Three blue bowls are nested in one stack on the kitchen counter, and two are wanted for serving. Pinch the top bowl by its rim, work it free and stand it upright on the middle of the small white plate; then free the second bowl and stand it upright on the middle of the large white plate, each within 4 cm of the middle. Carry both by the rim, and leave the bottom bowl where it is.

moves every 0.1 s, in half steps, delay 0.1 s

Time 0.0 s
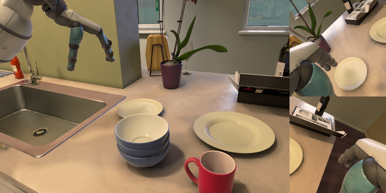C524 R588540335499600500576501565119t521486652i530630654m506630655e583537216 L454541418500600500423500436119t521514652i530370654m506370654e347558385

hold
L501502493501502497500t500497501i500503501m500504500
L505508482502506495500t500493501i500507501m500507500
L509516466503514492500t500490501i500510501m500510500
L511522450504520489500t500490500i500510500m500510500
L512526438504524485500t500490500i500509500m500511500
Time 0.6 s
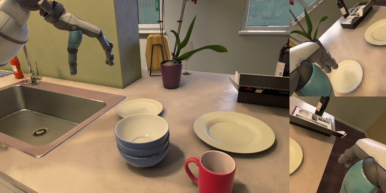C524 R588540335499600500576501565119t521486652i530630654m506630655e583537216 L455543413504600502419504441105t522505653i530380655m506379654e344559384

L516530430505528482500t500490500i500510500m500511500
L518532427505528481500t500489500i500510500m500511500
L518534427505528481500t500489500i500510500m500510500
L517536429505530482500t500489500i500510500m500510500
L517536429505530482500t500490500i500511500m500511500
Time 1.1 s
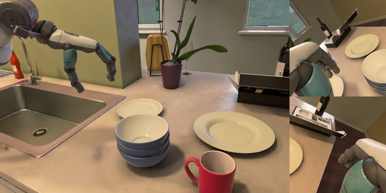C524 R588540335499600500576501565119t521486652i530630654m506630655e583537216 L461552394520598505409521464072t522488653i530396655m506396654e328560374

L519536429505528481500t500490500i500511500m500511500
L520538430505528481500t500491500i500511500m500511500
L522544440504528483500t500491500i500511500m500511500e468502472
L521548454504526483500t500491500i500506500m500510500e477506477
L520544472503522486500t500491500i500506500m500505500
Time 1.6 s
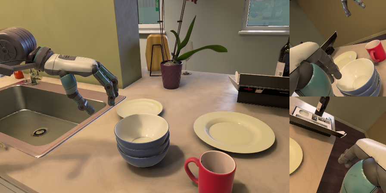C524 R588540335499600500576501565119t521486652i530630654m506630655e583537216 L467562376536593503407536490039t522473653i530414655m506414655e317559364

L514534487501514491500t500501500m500501500
L509520496499508494500t500495498i500508498m500503499
Lt500499500i500502500m500502500
Lt500499500i500501500m500501500
L500500500t500494499i500503499m500501499
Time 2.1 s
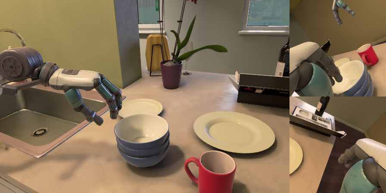C524 R588540335499600500576501565119t521486652i530630654m506630655e583537216 L470568373543590500410543499027t522467653i530420654m506419654e314560362

Lt500499500i500499500m499500500
L506508498t500497501i500501501m500503501
L513520494t500498501i500501501m500503501
L517530495t500496500
L521534498t500496499i500504499m500502499
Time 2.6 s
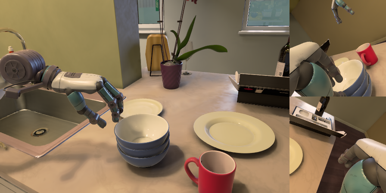C524 R588540335499600500576501565119t521486652i530630654m506630655e583537216 L471571372543590500410543499021t522463653i530422655m506422655e315560363

L519534498t499499500i500501500m500501500
L513530499i500499500
L506518499
hold
hold
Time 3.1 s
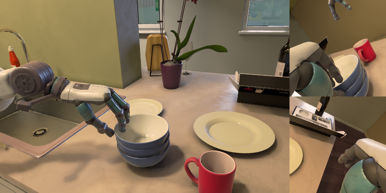C524 R588540335499600500576501565119t521486652i530630654m506630655e583537216 L475578372543590500410543499018t521462653i530423655m506423655e317560365

L500500500t500498500i500502500m500502500
Lt500495500i500505500m500505500
Lt500495500i500505500m500505500
Lt500495500i500505500m500506500
Lt500495500i500505500m500506500
Lt500496500i500506500m500506500
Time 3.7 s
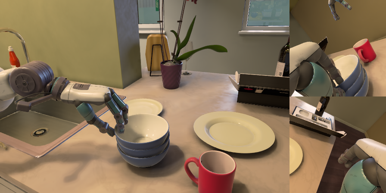C524 R588540335499600500576501565119t521486652i530630654m506630655e583537216 L475578372543590500410543499006t521456653i530429655m506430655e317560365

Lt500495500i500506500m500501500
Lt501494498i500503498m500503498
Lt502485494i500508496m500506496
Lt503477490i500513493m501510495
Lt503476490i499514494
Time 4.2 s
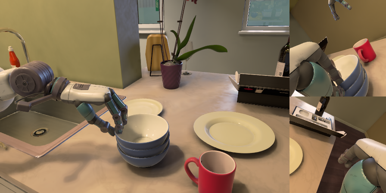C524 R588540335499600500576501565119t521486652i530630654m506630655e583537216 L475578372543590500410543499000t522453653i530433654m505432655e317560365

Li499514494
Lt501484494i499510496m500507497
Lt502483494
Lt502484494i500509496
L500498500
L500490500501500497500t502481494i500511496m501508497
L500480500501500493500t502479492i499513495m501509496
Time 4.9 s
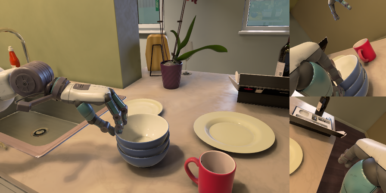C524 R588540335499600500576501565119t521486652i530630654m506630655e583537216 L475578372543590500410543499000t522452653i530433654m506432654e317560365

L498472501501500487500t502477490i499514494
L498464501499500483500t501484494i499510496m500507496
L497452499499500487500t502483494i500511496m500508496
L499444498501500491500t503481493i500512495m500510495
L500452500t503478492i500514494m501512494
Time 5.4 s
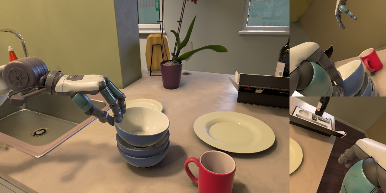C524 R588540335499600500576501565119t521486652i530630654m506630655e583537216 L475568372552586500414552500000t521452652i530433654m506431656e315559362

L500466500t504477491i499515494
hold
L500494500
L500498500499500498500
hold
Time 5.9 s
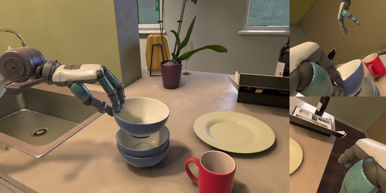C524 R588540335499600500576501565119t521486652i530630654m506630655e583537216 L475562372552585501415552500000t521452652i529433654m506431655e316559363

L500498500
L498494512
L498492525500498496500
L497490543500494496500
L497490558499490498500
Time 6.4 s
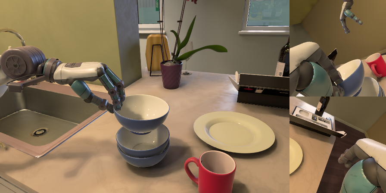C524 R588540335499600500576501565119t521486652i530630654m506630655e583537216 L475562376553585501415553499000t521452652i529433654m506431656e316559363

L496492576501488497500
L496496587501484497500
L494502592500482496500
L494508592500480496500e507506506
L494516592502478495500
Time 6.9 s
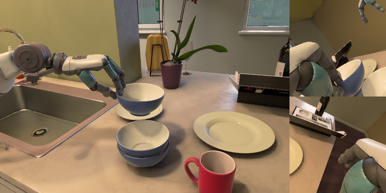C524 R588540335499600500576501565119t521486652i530630654m506630655e583537216 L474561398554584508417554487000t521452652i529433654m506431655e317559365

L496522591503478497500
L495528589503478497500i500514494m500513493
L496530587502478495500
L494530587502480495500
L496534587503482497500
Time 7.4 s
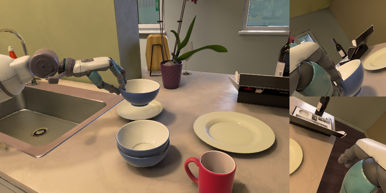C524 R588540335499600500576501565119t521486652i530630654m506630655e583538216 L473569423553583518422556471000t521452652i530433654m506431655e320561367

L497544578501486497500
L496554563501490497500
L498556540504494498500
L498550520
L498538505
